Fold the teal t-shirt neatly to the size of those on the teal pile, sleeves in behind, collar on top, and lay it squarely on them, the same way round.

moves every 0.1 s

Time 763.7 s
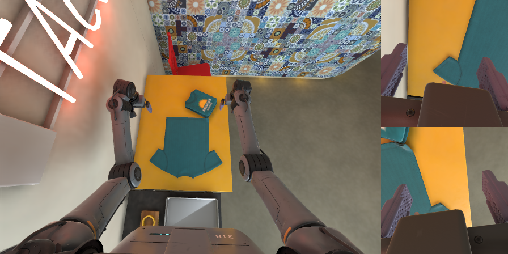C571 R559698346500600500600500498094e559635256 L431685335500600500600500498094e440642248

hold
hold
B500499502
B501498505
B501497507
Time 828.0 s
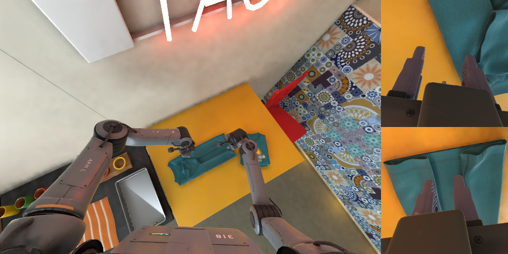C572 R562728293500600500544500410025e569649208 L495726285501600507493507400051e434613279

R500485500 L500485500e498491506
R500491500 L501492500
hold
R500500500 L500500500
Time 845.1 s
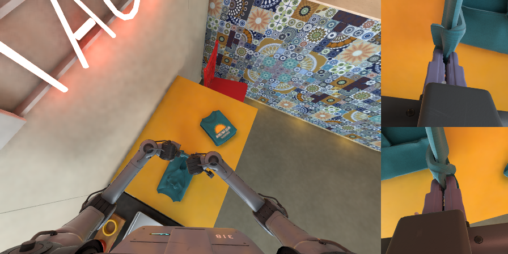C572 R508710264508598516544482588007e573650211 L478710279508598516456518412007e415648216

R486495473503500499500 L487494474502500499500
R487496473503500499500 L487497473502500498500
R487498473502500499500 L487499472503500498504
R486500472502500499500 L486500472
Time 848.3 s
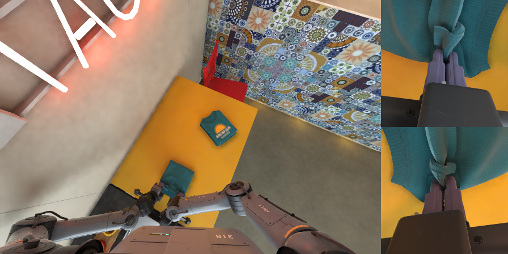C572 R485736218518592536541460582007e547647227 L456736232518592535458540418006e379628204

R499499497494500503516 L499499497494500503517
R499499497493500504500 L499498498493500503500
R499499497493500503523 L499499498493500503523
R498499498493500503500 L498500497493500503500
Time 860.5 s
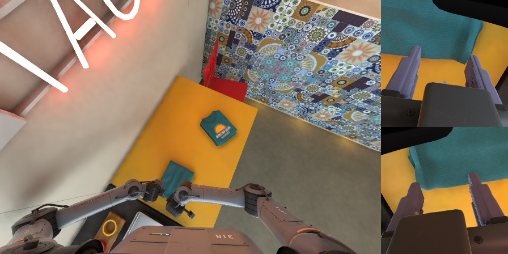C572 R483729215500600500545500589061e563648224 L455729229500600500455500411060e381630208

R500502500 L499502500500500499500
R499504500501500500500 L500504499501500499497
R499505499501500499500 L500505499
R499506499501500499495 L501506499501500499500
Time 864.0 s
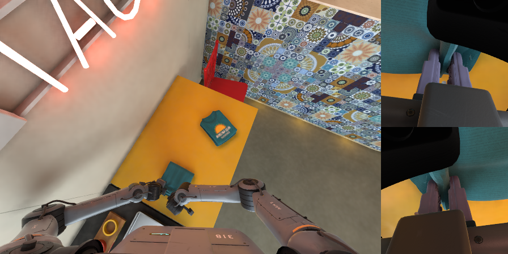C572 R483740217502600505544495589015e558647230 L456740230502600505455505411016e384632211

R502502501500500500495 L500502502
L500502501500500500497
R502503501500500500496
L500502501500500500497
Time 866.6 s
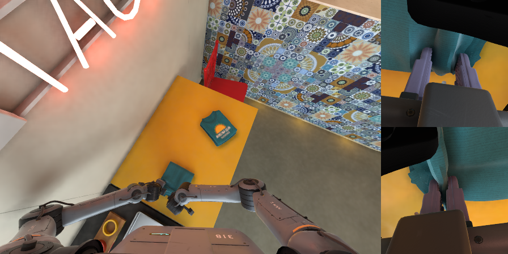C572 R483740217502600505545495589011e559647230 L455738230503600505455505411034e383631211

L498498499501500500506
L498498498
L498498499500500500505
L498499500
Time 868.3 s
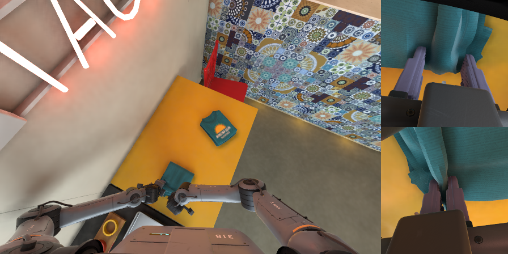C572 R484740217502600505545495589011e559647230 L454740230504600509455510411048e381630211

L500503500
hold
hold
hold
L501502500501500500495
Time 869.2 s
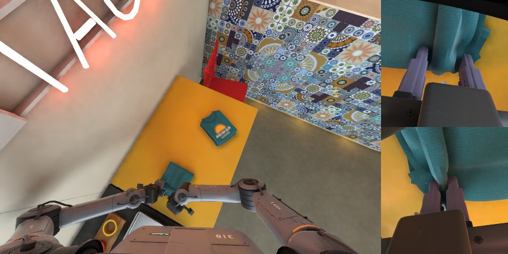C572 R484740217502600505545495589011e559647230 L454740230506599511455512411038e381630211

L501502503502500499500
L501502503502500500494
L501502502502500500500
L502502502502500499494
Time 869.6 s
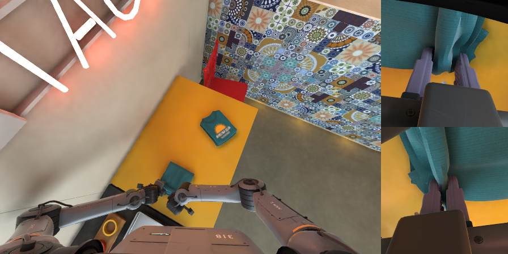C572 R484740217502600505545495589011e559647230 L455740231506599512455514412032e381630211

L502502503503500498500
L502502503503499498495
L501502503503499499500
L501502503504500499495
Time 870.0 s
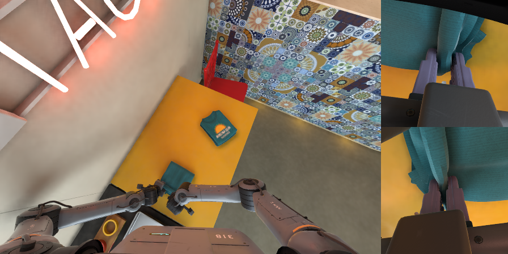C572 R484740217502600505545495589011e559647230 L455740232508598517456519412017e381630211

L501502503504500498500
L501502503505500498496
L501502503505500498500
L501502502503500498495
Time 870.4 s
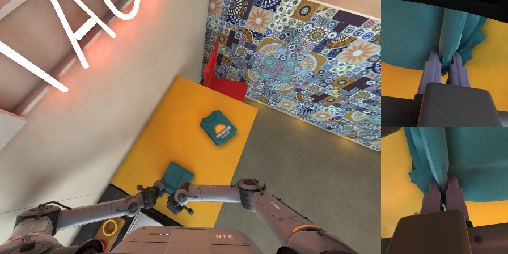C572 R484740217502600505545495589011e559647230 L456740233511597522456525414014e380629211

L501502502
L501502502501500500497
hold
L500502500500499500497
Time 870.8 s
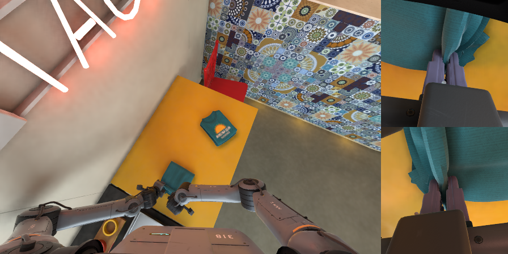C572 R483740217502600505545495589011e559647230 L456740233512597523456526414006e380629211

hold
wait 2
L499501500500500501509
L499499499499500501500
L499498498498500501520
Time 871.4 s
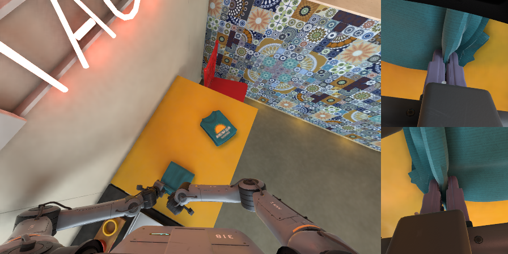C572 R484740217502600505545495589011e559647230 L456739233511597522457525413006e380629211

L498497497498500501500
L498496496498500502518
L497495495497500502500
L495494495496500502513
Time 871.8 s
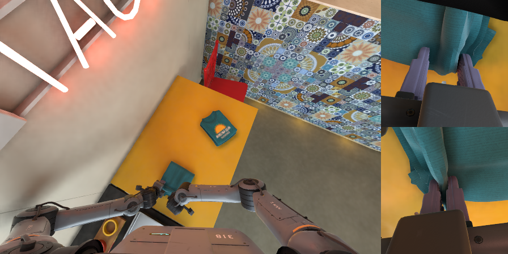C572 R484740217502600505545495589011e559647230 L455737231509598518456521412040e379628211

L494495495496500502500
L495497495497500501505
L496498496497500501500
L496499498498500501504
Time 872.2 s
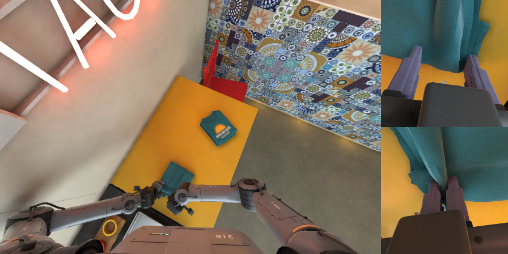C572 R484740217502600505545495589011e559647230 L452736229507599514456516412057e377626210

L496500499499500501500
L496500499498500501503
L498500500
L498501500
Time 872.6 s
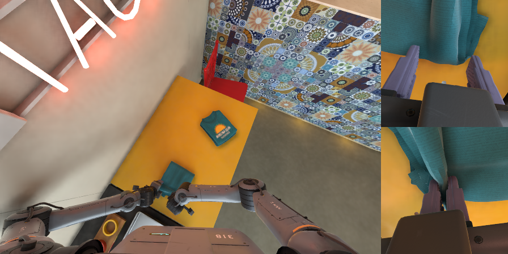C572 R484740217502600505545495589011e559647230 L451736229506599511456513411064e377626210

L499501499
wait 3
L500500500500500500503
L500501500500500500506
L500501499
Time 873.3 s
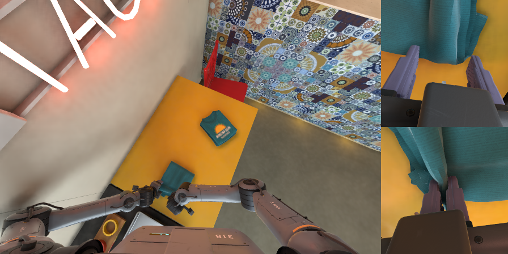C572 R484740217502600505545495589011e559647230 L450736229505599511456513411064e377626210

L500502499500500500508
L500503499
L500503499
L500504500
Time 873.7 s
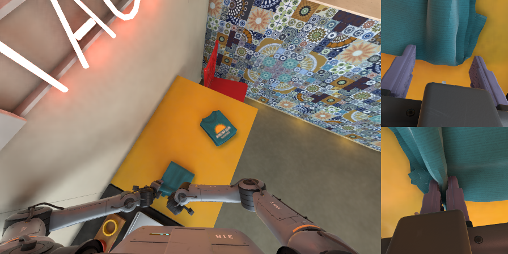C572 R484740217502600505545495589011e559647230 L450737228505599511456512411072e377626210

L500506500
L501506500
L500506500
L500506500
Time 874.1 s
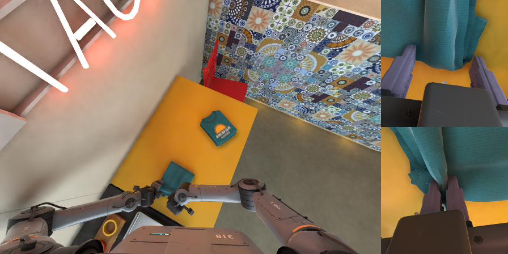C572 R484740217502600505545495589011e559647230 L450740228506599511456513411072e378627210

L500505500
hold
L500501500
hold
hold
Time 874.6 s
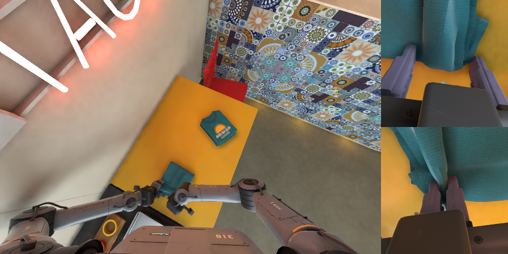C572 R484740217502600505545495589011e559647230 L450741228506599511456513411072e379628210

L500502500499500500500
L500502500498500501494
L501502501499500501500
L501502501501500500500
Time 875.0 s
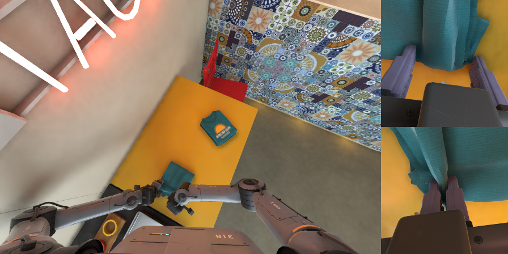C572 R484740217502600505545495589011e559647230 L450741229505599510455511411072e379628210

L501501502
L501501502501500500494
L501502502501500499500
L501501501501500499494
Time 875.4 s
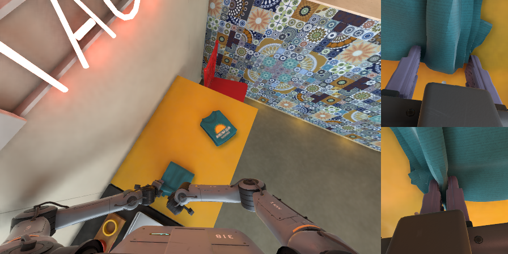C572 R484740217502600505545495589011e559647230 L451741229505599511455512411061e379628210

L501501502
L501501502501500500494
L501501503502500499500
L501501502502500499494
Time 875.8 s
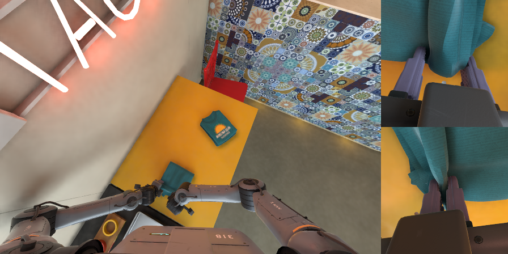C572 R484740217502600505545495589011e559647230 L451741231507599513456515412049e379628211

L501501502
L501501501501500500494
L501501502502500499500
L501501501502500499496
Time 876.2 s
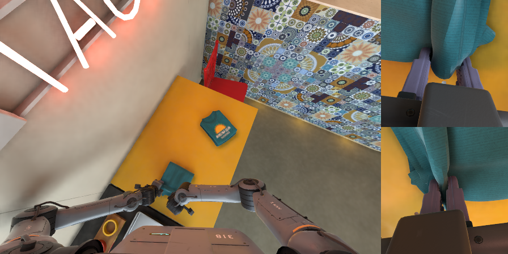C572 R484740217502600505545495589011e559647230 L452741231508599515456517412037e379628211

L501501502502500499500
L501501502503500499495
L501501502
L501501502502500499495
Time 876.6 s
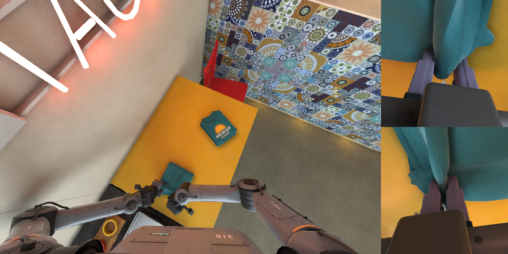C572 R484740217502600505545495589011e559647230 L452741232509598519456521413028e379628211

L501500503
L501501501501500499495
L501501502502500499500
L501501502502500499494
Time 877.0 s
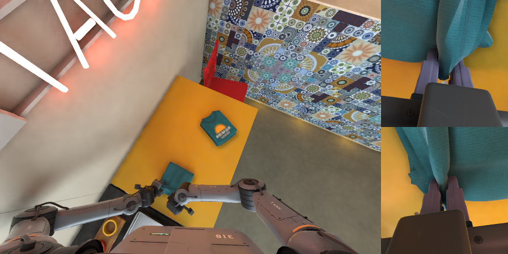C572 R484740217502600505545495589011e559647230 L452741233511597521456524413019e379628210

L501500502503500499500
L501501502503500499495
hold
L500501501500500500497
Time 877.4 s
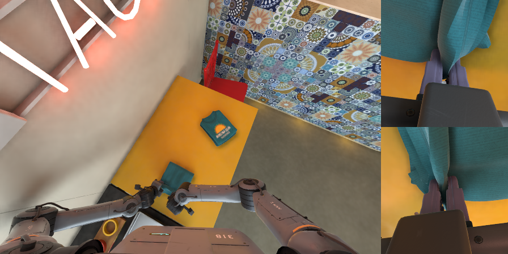C572 R484740217502600505545495589011e559647230 L453740234513596525457528414011e379628210

hold
L500502501500500500497
hold
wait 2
R501500501501500499500 L500499500499500501500
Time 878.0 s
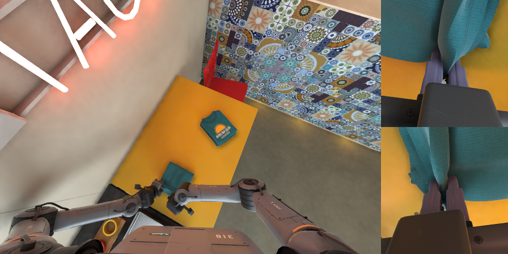C572 R484740217502600505545495589011e559647230 L453740234513596525457528414010e379628210

R501498501502500499500 L500496500498500502500
R501495501503500499500 L500495501497500502497
R502493502503500498500 L500493501496500502500
R501491501503500498500 L501491501495500502500
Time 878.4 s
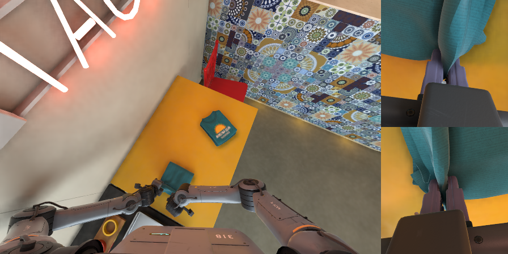C572 R484738217504600508545491589011e559647229 L453738234511597521456523413010e378627211

R500489501504500498500 L501490502495500502500e498497507
R501489501504500498500 L501489503496500502500
R500488501503500498500 L501488503497500502500
R501487502 L502487502
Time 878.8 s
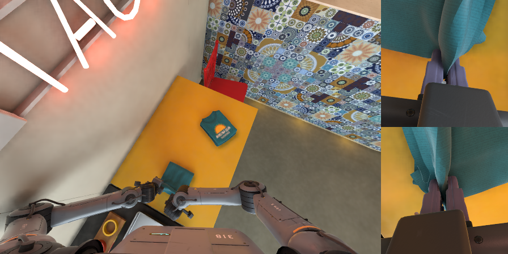C572 R484733218507599513544485588011e559648227 L454733236508599515456517412009e377626213

R503487503 L503487503499500501500
R504487505 L504488505
R505487505 L504488505
R504488506 L503488504
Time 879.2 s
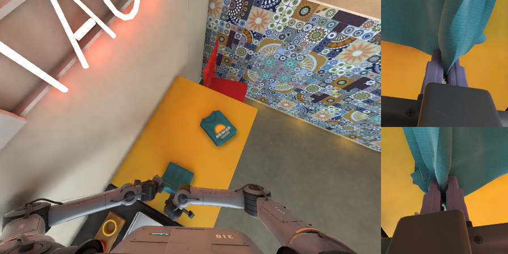C572 R486727220507599514544485588011e563649223 L455727237507599514456516412009e376625213

R504489506 L503489505
R504490505 L503491505
R503491504 L502492503
R502495503 L501496502
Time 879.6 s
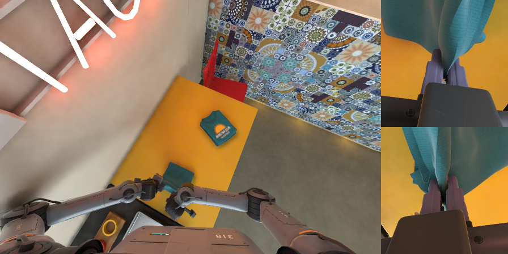C572 R487722222507599514544485588011e565649219 L457723239507599514456516412009e376625214

L500499501
hold
hold
hold
Le500501495
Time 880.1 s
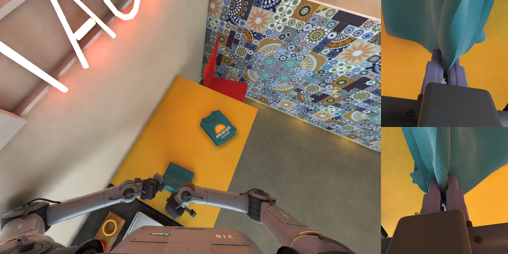C572 R488722222507599514544485588011e566649219 L457723239507599514456516412009e376625214

Le502504483
Re497500502 Le504505473
Le507506469
Le508506468
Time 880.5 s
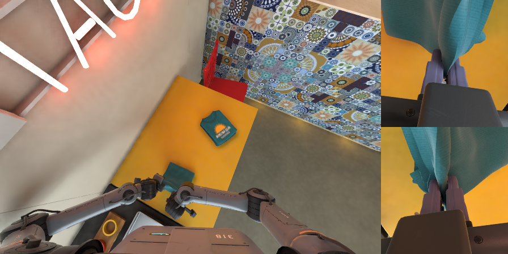C572 R488722222507599514544485588011e565649219 L457723239507599514455515412009e378627203

Le510505468
Le512505468
Le514505468
Le516505468
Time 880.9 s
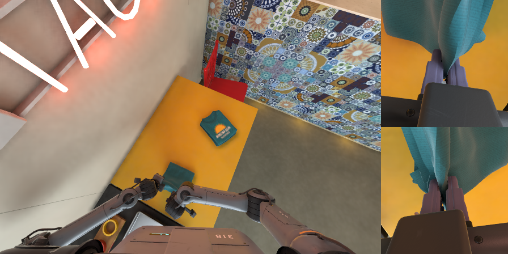C572 R488722222507599514544485588011e565649219 L457723239507599514456515412009e383629189

Le519504469
Le521503469
Le518502476
hold
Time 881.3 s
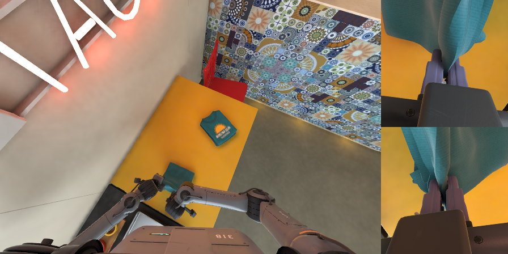C572 R488722222507599514544485588011e565649219 L457723239507599514455515412009e392631176

hold
hold
hold
hold
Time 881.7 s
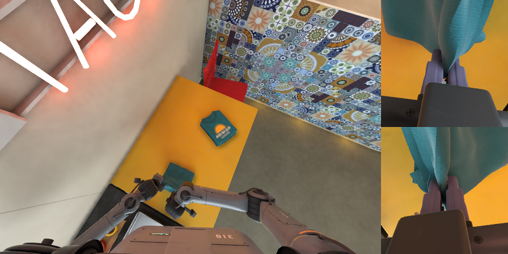C572 R488722222507599514544485588011e565649219 L457723239507599514455516412009e392631176

hold
Re506501496
Re510501494
Re510500496
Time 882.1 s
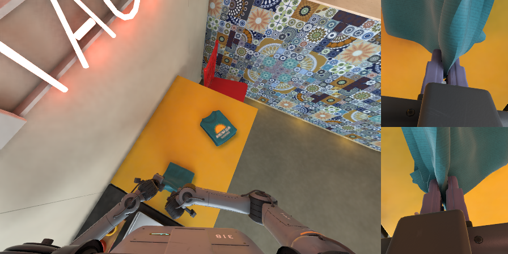C572 R488722222507599513544485588011e567650218 L457723239507599514456516412009e392631176

Re509499498
Re509500498
hold
Re506500499
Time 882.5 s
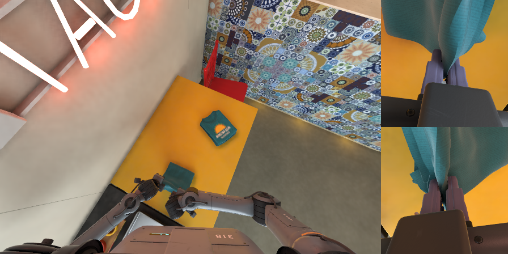C572 R487722222507599514544485588011e570650216 L457723239507599514456516412009e392631176

R500498501 L500498501
R503495502 L502495502
R504492505501499500500 L503493504
R505491506 L504491505500499499500
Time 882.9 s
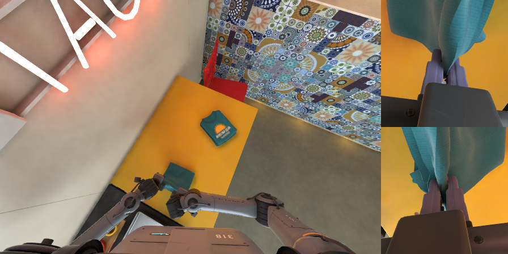C572 R489719224507599514544484589011e572649215 L458720241507599514456516412009e393631176

R506490507501499501500 L505490505
R506488507 L505489506499499500500
R507487508500499500500 L507488507
R508487508500499500500 L507488507500499499500
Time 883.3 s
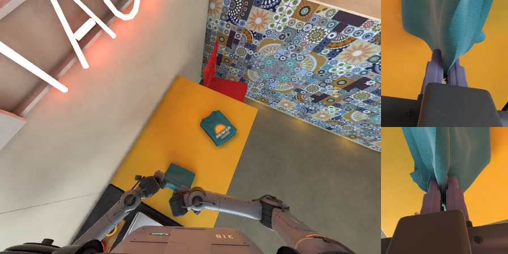C572 R492714227505599514542485589011e576649213 L460715243508599514457516411009e396633174

R509487508 L507487507
R510486511501499500500e513498495 L509487508499499499500
R511486511501498501500 L509486509
R512486511 L511486508499499500500
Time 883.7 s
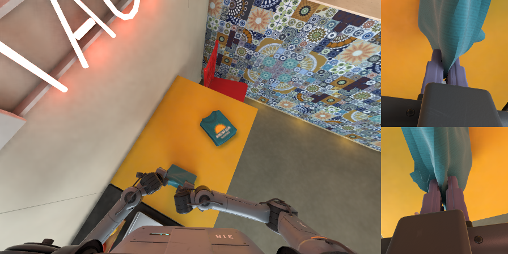C572 R496708231504599515541484590011e582648210 L464710246509599513459515410009e402635172

R511486511500498500500 L510486510500498499500
R512486512500498500500 L511487510500498499500
R513486512501498500500 L512487508499498499500
R514486513501497499500 L513486510499497498500
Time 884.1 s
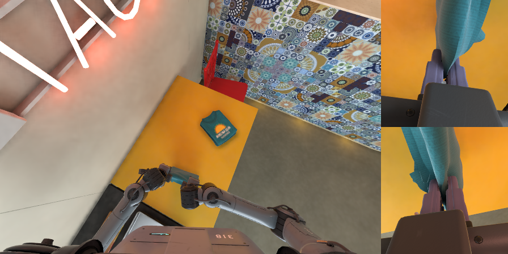C572 R502701237503599516538484591011e586647205 L470703251510599512462515409009e410638172

R514486513500497499500 L513486510499497498500
R514487513500497499500 L513487509499497498500
R515488513500497499500 L513488509500497498500
R516488513500497499500 L514488510500497498500
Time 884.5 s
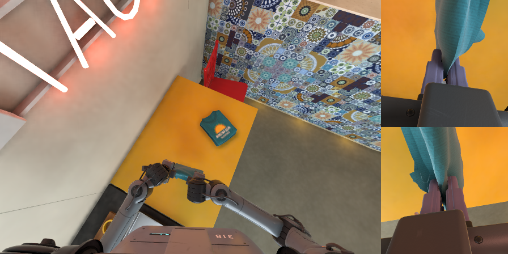C572 R508695243503599515534485593011e587647197 L476697255513598512467516407009e420641172

R516488513500497499500 L514488510499497499500
R516488513500497499500 L515489509499498498500
R515490513500497499500 L514489509500498498500
R515491511500497499500 L513490507499497499500
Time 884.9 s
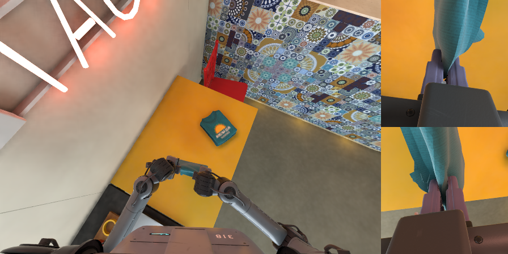C572 R515691248503599515529485594011e586646189 L482692259515598512471516406009e427644175

R514491511 L512491508499497499500
R513492511500498499500 L512492507500498498500
R512493510 L511493506500498498500
R510494508501498499500 L509494506
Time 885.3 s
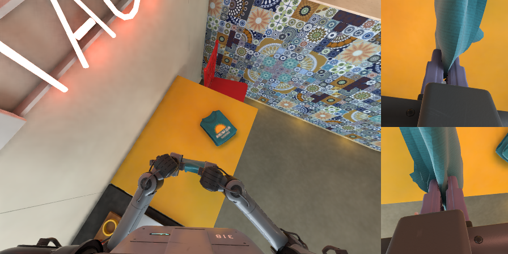C572 R520687252504599515527485595011e583646184 L487689262517598512474516405009e431646179

R508495507501498499500 L508495505499499499500
R505497504
hold
hold
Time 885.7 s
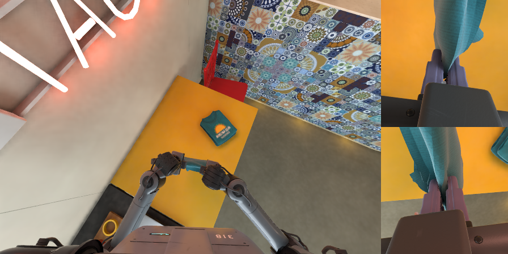C572 R522686254504599515525484595011e583646183 L489688263518598511475515404009e434647180

L500500500
hold
B500500502
B504501513
